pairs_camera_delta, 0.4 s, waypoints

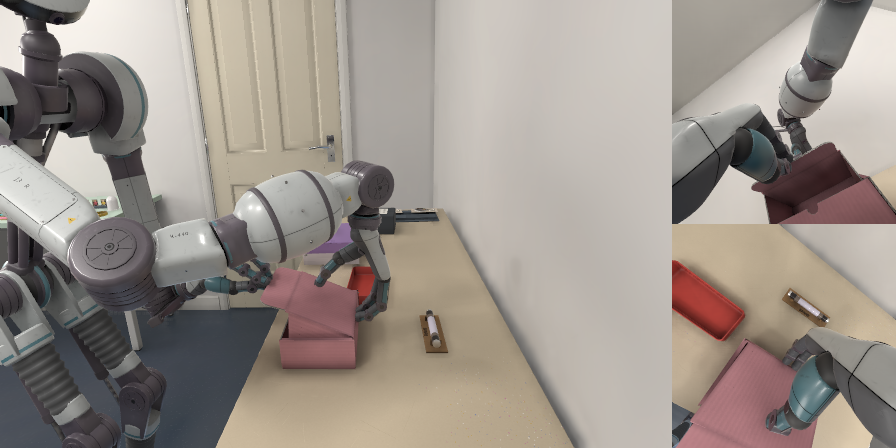R 12 151 915, -62 74 28, 78 61 12, 89, tips 21 5 153, 30 114 154, 6 114 154. L -158 120 919, 96 26 -1, -25 92 30, 0, tips 20 -50 153, 30 -63 155, 6 -63 154. Base. Camera 1295, -6 -96 -29

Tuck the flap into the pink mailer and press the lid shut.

R: position x=-2 y=+1 z=+1 rotation rx=+0.0 ry=-0.1 rz=+0.6 grip=-14 thumb thumb_x=+0 thumb_y=+0 thumb_z=+0 index index_x=+0 index_y=-8 index_z=+1 middle middle_x=+1 middle_y=-7 middle_z=+0 | L: position x=+8 y=+17 z=+5 rotation rx=+0.1 ry=-0.2 rz=+0.5 grip=+1 thumb thumb_x=+2 thumb_y=-6 thumb_z=-1 index index_x=-1 index_y=+4 index_z=-1 middle middle_x=+0 middle_y=+0 middle_z=+0 | base forward=+0 left=+0 turn_left=+0.0
